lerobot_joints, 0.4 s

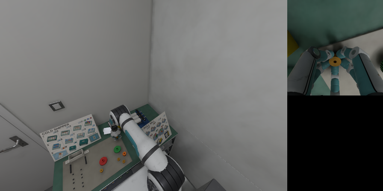R joints -7 74 75 0 31 -101, 652 68 23, 0 0 -100, -30 95 0, 19, tips 0 -18 146, 18 -6 146, 11 14 146, -11 14 146, -17 -5 146. Torso joints 872. Base. Camera 17 140 1033, 67 -44 -60, -55 -83 0
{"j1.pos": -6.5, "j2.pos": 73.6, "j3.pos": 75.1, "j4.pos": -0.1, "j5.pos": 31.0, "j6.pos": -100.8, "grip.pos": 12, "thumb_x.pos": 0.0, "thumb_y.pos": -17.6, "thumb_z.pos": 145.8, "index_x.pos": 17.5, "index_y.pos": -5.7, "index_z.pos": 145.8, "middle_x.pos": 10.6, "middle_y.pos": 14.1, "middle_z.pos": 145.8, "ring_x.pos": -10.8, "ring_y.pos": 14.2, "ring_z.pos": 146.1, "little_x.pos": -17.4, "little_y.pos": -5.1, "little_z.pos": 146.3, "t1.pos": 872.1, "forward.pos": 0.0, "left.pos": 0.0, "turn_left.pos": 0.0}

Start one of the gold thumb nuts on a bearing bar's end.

{"j1.pos": -6.5, "j2.pos": 72.8, "j3.pos": 75.7, "j4.pos": -0.1, "j5.pos": 31.2, "j6.pos": -100.8, "grip.pos": 3, "thumb_x.pos": 0.0, "thumb_y.pos": -10.9, "thumb_z.pos": 142.3, "index_x.pos": 6.3, "index_y.pos": -2.0, "index_z.pos": 139.3, "middle_x.pos": 4.0, "middle_y.pos": 5.2, "middle_z.pos": 139.4, "ring_x.pos": -4.3, "ring_y.pos": 5.3, "ring_z.pos": 139.7, "little_x.pos": -6.2, "little_y.pos": -1.6, "little_z.pos": 139.7, "t1.pos": 872.3, "forward.pos": 0.0, "left.pos": 0.1, "turn_left.pos": 0.0}
